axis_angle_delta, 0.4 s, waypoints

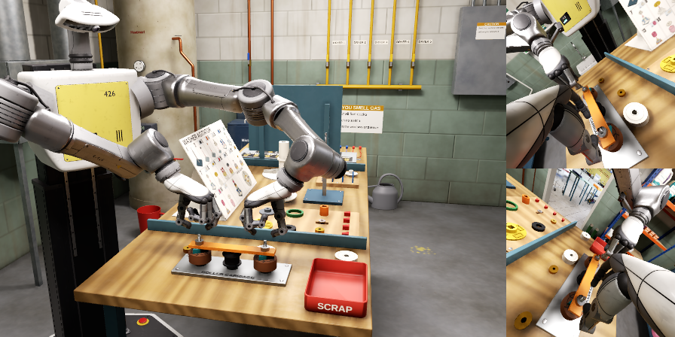R 524 53 890, 0 0 -100, 84 54 0, 20, tips 15 25 122, 17 76 123, 7 47 81, -11 43 71. L 668 141 890, 0 0 -100, 84 54 0, 21, tips 15 -25 122, 17 -76 124, 7 -47 81, -11 -43 71. Base. Camera 1366 -557 1324, -70 67 -26, 69 72 -1

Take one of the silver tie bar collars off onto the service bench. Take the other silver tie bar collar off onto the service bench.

right position: 0.0 0.2 -2.7; gripper: 2.1; thumb: 0.0 0.0 0.0; index: 0.0 -0.1 0.0; middle: 0.0 -0.1 0.0; ring: 0.0 0.0 0.0
left position: -0.1 0.5 -2.5; gripper: 2.0; thumb: 0.0 -0.1 0.0; index: 0.0 0.1 0.0; middle: 0.0 0.0 0.0; ring: 0.0 0.0 -0.1
base: 0.0 0.0 0.0
